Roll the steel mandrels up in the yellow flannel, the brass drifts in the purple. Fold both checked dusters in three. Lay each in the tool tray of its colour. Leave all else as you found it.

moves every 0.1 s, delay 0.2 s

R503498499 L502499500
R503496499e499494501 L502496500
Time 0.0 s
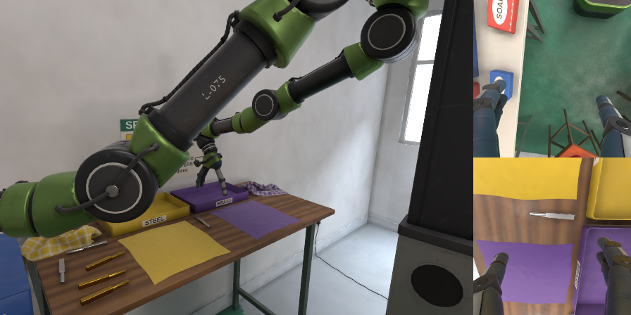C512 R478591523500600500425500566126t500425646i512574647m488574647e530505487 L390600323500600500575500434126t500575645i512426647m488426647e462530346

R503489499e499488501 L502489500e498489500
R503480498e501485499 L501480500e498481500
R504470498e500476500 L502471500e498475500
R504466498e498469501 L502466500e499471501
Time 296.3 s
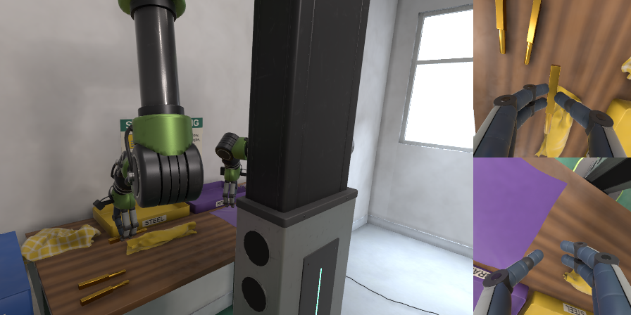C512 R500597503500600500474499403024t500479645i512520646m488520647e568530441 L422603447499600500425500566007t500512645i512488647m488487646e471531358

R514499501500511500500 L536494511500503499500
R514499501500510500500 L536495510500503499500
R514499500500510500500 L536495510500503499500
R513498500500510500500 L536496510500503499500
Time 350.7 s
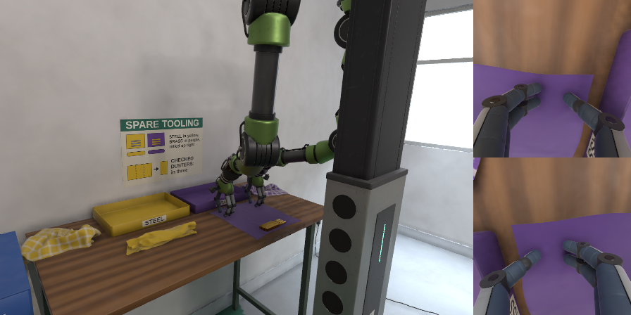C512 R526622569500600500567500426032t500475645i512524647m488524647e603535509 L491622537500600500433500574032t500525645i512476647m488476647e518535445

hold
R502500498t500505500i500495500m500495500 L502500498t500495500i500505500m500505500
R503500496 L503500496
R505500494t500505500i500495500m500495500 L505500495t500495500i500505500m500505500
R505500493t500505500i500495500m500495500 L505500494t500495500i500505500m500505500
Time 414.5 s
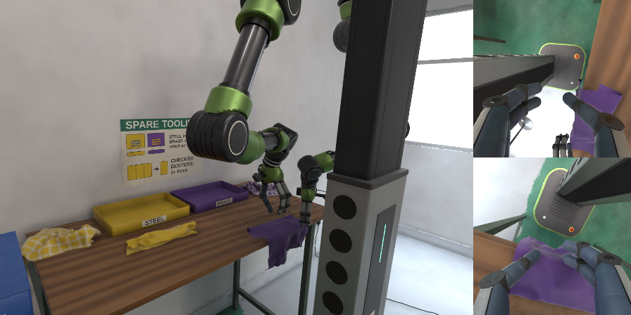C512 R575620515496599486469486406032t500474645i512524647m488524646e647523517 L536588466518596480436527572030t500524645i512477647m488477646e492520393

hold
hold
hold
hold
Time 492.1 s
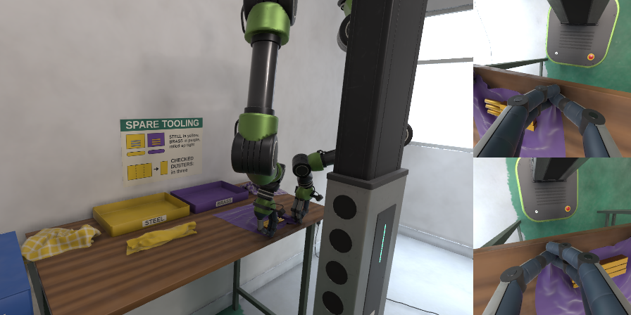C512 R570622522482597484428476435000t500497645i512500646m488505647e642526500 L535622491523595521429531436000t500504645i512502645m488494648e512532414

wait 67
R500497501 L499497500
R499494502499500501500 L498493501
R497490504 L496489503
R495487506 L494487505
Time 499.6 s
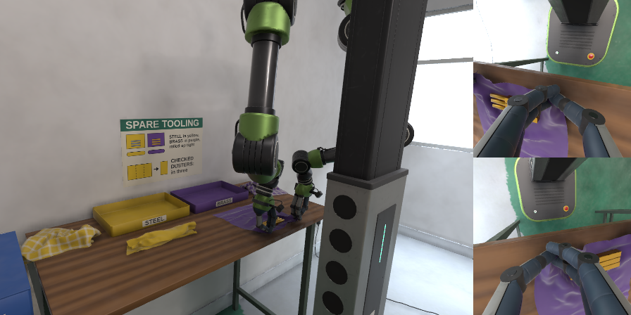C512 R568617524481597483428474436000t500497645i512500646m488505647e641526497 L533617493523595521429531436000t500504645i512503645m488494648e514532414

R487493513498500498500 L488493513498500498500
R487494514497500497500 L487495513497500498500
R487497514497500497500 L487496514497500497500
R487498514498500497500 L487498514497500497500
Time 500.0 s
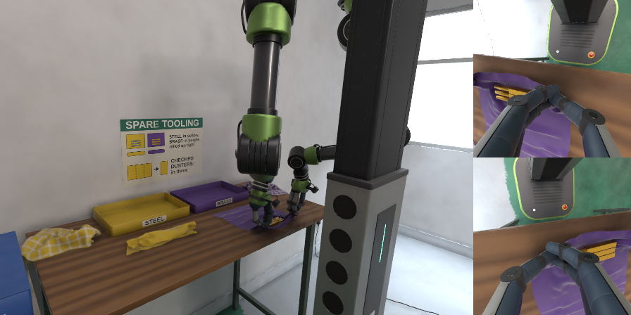C512 R565615528482597481428474436000t500497645i512500646m488505647e636528495 L530615497525595519430531436000t500504645i512503645m488494648e516533416

R487500513498500497500 L487500514
R487501513498500497500 L487501514498500498500
R487501514498500498500 L487502513498500498500
R487502514498500498500 L487502513497500498500
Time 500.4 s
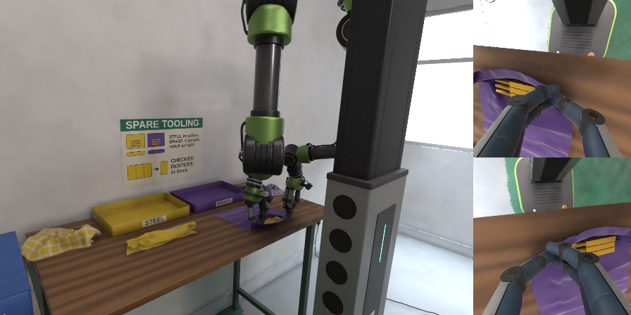C512 R561614533485596478427474437000t500497645i512500646m488505647e628530497 L526614502528595516431531435000t500504645i512502645m488494648e519534421

R487502514498500498500 L487503513497500498500
R487503514497500498500 L487503514497500498500
R488503514497500497500 L487503513498500498500
R488503514 L487503513498500498500
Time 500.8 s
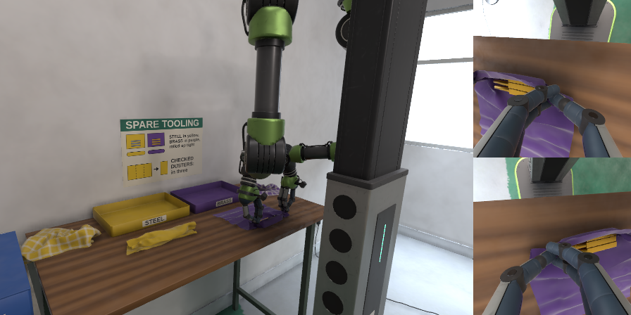C512 R557615537487596475426474437000t500497645i512500646m488505647e621533499 L522615506530594513431531434000t500504645i512502645m488494648e519535428

R487503513498500498500 L487503513498500498500
R488504513498500498500 L487503513498500498500
R489504511498500498500 L489504511498500499500
R490504510 L490504510498500499500
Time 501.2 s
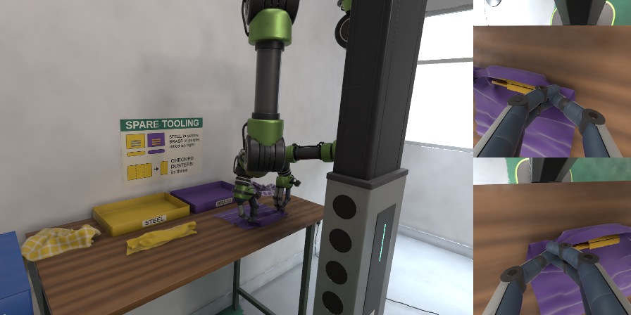C512 R553616542490596473426474438000t500497645i512500646m488505647e614534502 L518616510533594511432531434000t500504645i512502645m488494648e519535434

R493503507499500498500 L493503507
R495502506 L495502506
hold
R499500501 L499500501
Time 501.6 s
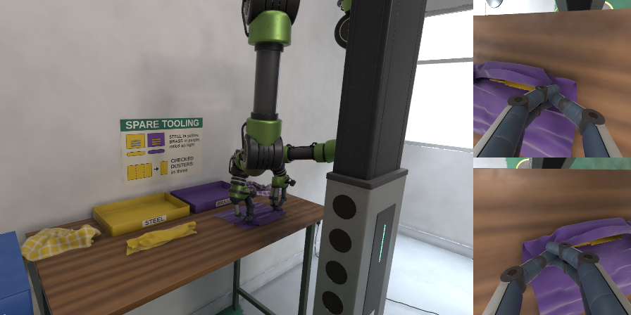C512 R550618545492595471425475439000t500497645i512500646m488505647e610535505 L515618514534594509433531433000t500503645i512502645m488494648e519535439

L500500500500500500500
hold
hold
hold
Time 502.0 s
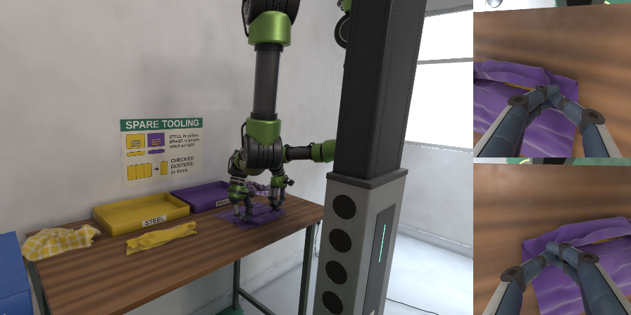C512 R549618546492595470425475439000t500497645i512500646m488505647e609535506 L514618514534594509433531433000t500503645i512502645m488494648e519535440

R499499499497500499500 L500498500498499497500
R499498499494501497500 L500498500496499495500
R499497499492501495500 L500497501494499492500
R498497500491501494500 L500497501494500491500
R498497500491500494500 L500497502494500491500
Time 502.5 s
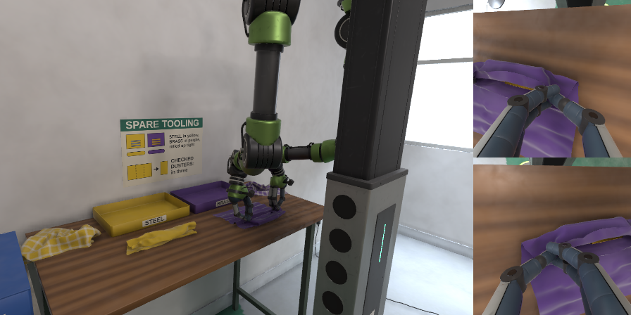C512 R549618546494594467424474440000t500497645i512500646m488505647e607535507 L514618515537593506434531431000t500503645i512502645m488494648e518535442

R499497500491500495500 L501497501494500492500
R499497499494500496500
L501498499
R500498499499500499500 L501498499499500499500
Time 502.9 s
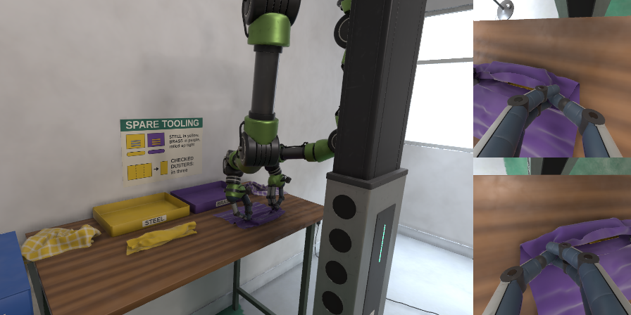C512 R549617546499591458422473443000t500497645i512500646m488505647e602535511 L514617515545589500437532429000t500503645i512502645m488494648e517535447

hold
hold
hold
Rt500520487i500487492m500482490 Lt500480488i500513492m500521489
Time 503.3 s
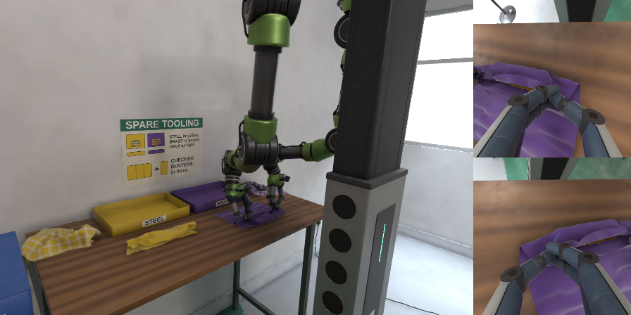C512 R549616545500590456422473444000t500497645i512500646m488505647e601535511 L515616515547588499438532429000t500503645i512502645m488494648e517535448

Rt500504495i500501497m500496495 Lt500495495i500498498m500505495
Rt500485500i500513500m500512499 Lt500514500i500484501m500488499
Rt500483501i500519501m500517500 Lt500517501i500479501m500488499
Rt500477502i500519502m500519501 Lt500522502m500482499
Rt500487502m500511501 Lt500512501i500487501m500489500
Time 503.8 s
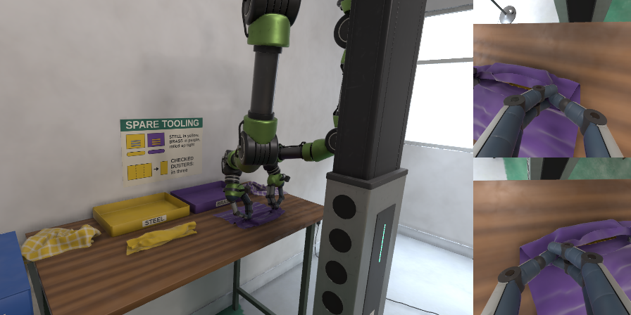C512 R549616546500590456422473444000t500491643i512507645m488510645e601535511 L515616515547588499438532429000t500509643i512494645m488490647e517535448

Rt500495501m500504501 Lt500505501m500494500
Rm500499500 Lm500499500
Rm500499500
Li500499500
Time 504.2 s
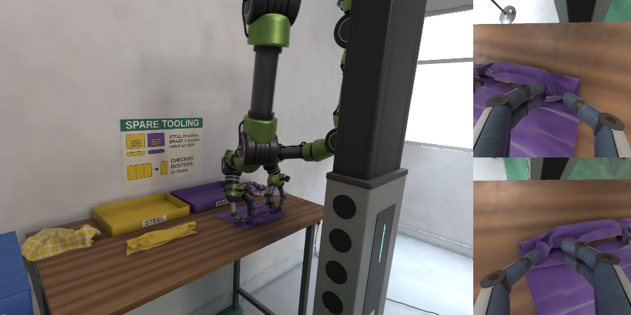C512 R549616546500590456422473444030t500476646i512523646m488524647e601535511 L515616515547588499438532429030t500525646i512478647m488477647e517535448

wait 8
R503496502501499502500t500495500i500505500m500505500 L501498499501500501500t500505500i500495500m500495500
R505493505502498503500 L502496498501500503500
R509488510503496505500 L504493498502501505500
R511485514504494506500 L507490498502501507500
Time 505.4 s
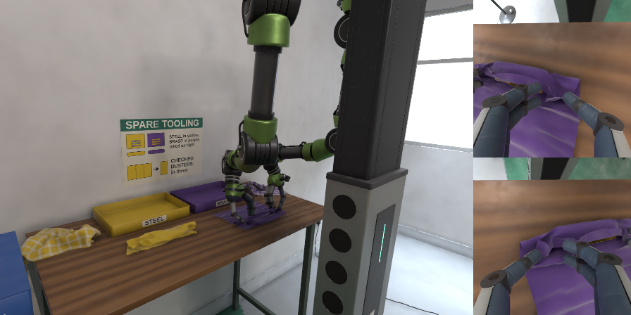C512 R549616546500590457423472443036t500473646i512526646m488526647e602535510 L515616515546589499437532429037t500528646i512474647m488474647e517535447

R512485516505493507500 L509490498502502508500
R512488517505492507500 L510491498502502509500
R511492518506492507500 L510493499502502509500
R510494518506492507500 L511495498501501509500
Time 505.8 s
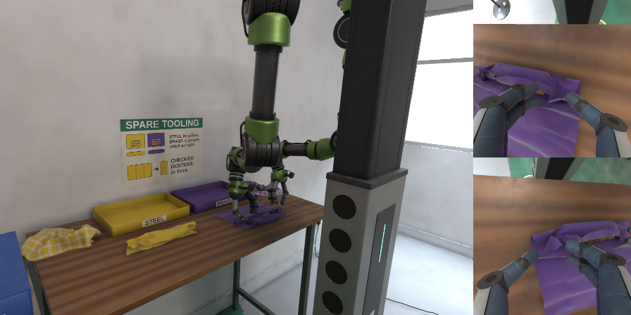C512 R553611552496592461430469435039t500471646i512528646m488528647e606535507 L517613515537593501433527431040t500529646i512472647m488472647e518535444

R509496518507491506500 L512497499501501509500
R509496517507491506500 L514498500502501510500
R508497518507491505500 L516499501502501510500
R507497518507491505500 L518500501503501511500
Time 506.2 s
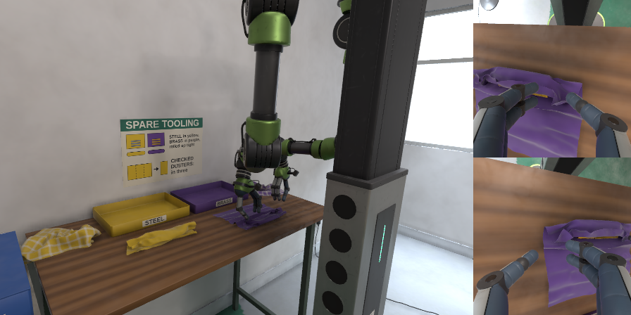C512 R556610558493594467439470427040t500471646i512528646m488528647e609535504 L521612515527596502430521432040t500529646i512472647m488472647e519535442

R506497518508490505500 L520500502502500511500
R505497518508490504500 L521501502502500511500
R504498519507490503500 L521501503501500510500
R503498520507490503500 L521501504501501509500
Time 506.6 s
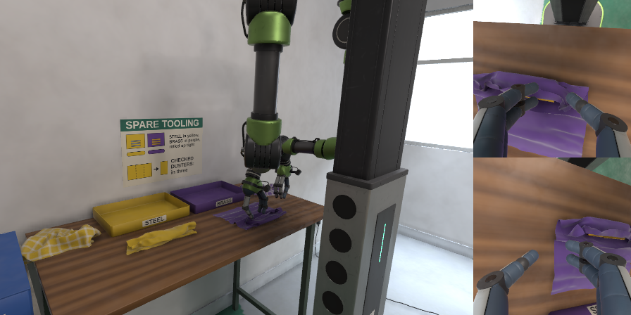C512 R558609564491596474449473419040t500471646i512528646m488528647e610535501 L527612515515599504427514433040t500529646i512472647m488472647e520535441

R502498521506490502500 L521501505500501508500
R501499521506490502500 L521502506499501507500
R500499522505491501500 L520504506498500506500
R498500523505491500500 L518506507497500505500
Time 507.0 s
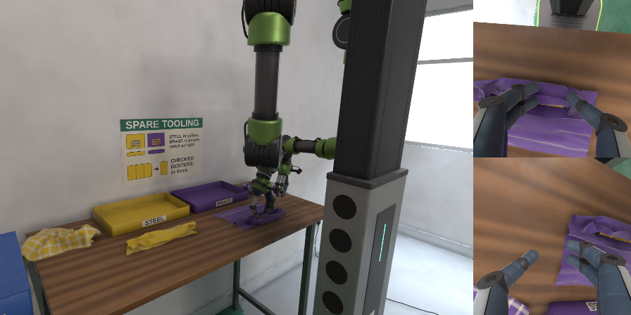C512 R558609570491597478457477413040t500471646i512528646m488528647e609535501 L532613517507600504426508433040t500529646i512472647m488472647e521535445

R496501523504492499500 L516509507497500504500
R494501521504493499500 L513511506497500503500
R494501518503494499500 L511510505498500502500
R496501512 L508508503
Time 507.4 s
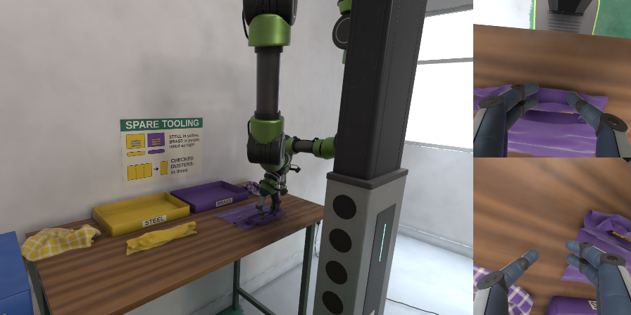C512 R557609578493598482466481408040t500471646i512528646m488528647e606535504 L537616519502600501426502433040t500529646i512472647m488472647e524534452

R497500507501497500500 L505504501499500501500
hold
R500499500
L500500499
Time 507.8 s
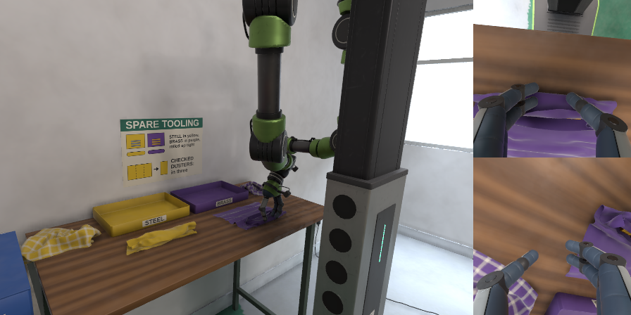C512 R556610581495598483469482406040t500471646i512528646m488528647e605535506 L539618520500600500426500433040t500529646i512472647m488472647e526533455

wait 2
L498499502
L496499504
L492500507
L490500510
